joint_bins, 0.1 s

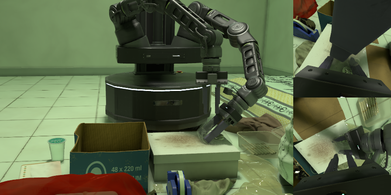R joints -24 83 0 51 -28 51 55, 617 98 219, 13 0 -99, 22 98 3, 30. L joints 31 95 35 44 -16 56 -110, 607 85 118, 0 -72 -70, -100 0 0, 59. Torso joints 42. Camera 1707 -281 511, -97 12 -21, 12 99 1

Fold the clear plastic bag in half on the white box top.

128 128 128 128 128 128 128 70 128 128 128 128 128 128 128 138 128
